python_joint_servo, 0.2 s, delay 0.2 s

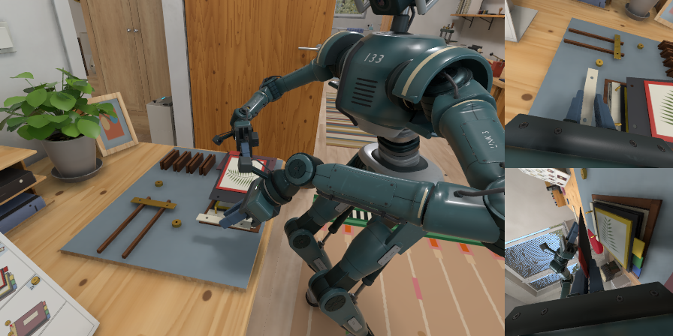R joints 49 46 -73 107 -52 28 22, 415 6 877, 8 96 -25, -11 -24 -96, 4. L joints 54 67 -72 121 -139 44 42, 497 218 851, 66 -31 -69, -42 -91 0, 21. Torso joints 336. Base. Camera 559 716 1255, -19 -85 -48, -98 21 3
right.servo_j([0.851, 0.801, -1.270, 1.869, -0.911, 0.497, 0.385])
right.gripper.move(0.004)
left.servo_j([0.934, 1.171, -1.255, 2.111, -2.427, 0.772, 0.731])
left.gripper.move(0.021)
torso.move(0.336)
base.move(0.000, 0.000, 0.000)

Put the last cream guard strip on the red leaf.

right.servo_j([0.849, 0.781, -1.270, 1.849, -0.911, 0.497, 0.380])
right.gripper.move(0.000)
left.servo_j([0.934, 1.170, -1.255, 2.109, -2.427, 0.770, 0.729])
left.gripper.move(0.000)
